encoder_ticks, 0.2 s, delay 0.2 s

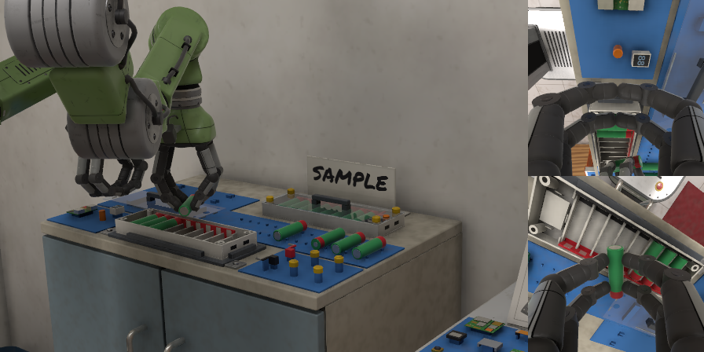R joints -30 -9 39 79 126 140 36, 421 -1 63, 1 0 -100, -50 87 0, 12, tips 18 -14 146, 18 14 146, -18 14 146, -18 -14 146. L joints 0 -26 47 85 140 134 -47, 404 152 48, 0 -17 -99, 100 -1 0, 0, tips 18 8 130, 18 -5 130, -18 -6 130, -18 6 130. Torso joints 808. Base. Camera -505 -939 427, 74 63 -24, 64 -77 -4
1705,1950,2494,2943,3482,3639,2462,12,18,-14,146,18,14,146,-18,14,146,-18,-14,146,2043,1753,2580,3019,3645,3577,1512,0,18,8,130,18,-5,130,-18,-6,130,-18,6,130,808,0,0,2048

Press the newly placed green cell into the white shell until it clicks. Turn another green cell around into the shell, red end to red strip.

1665,1976,2415,2995,3480,3644,2834,0,18,-3,142,18,-1,140,-18,-1,140,-18,1,140,2042,1754,2579,3019,3645,3577,1512,0,18,6,129,18,-4,129,-18,-4,129,-18,4,129,808,0,0,2048
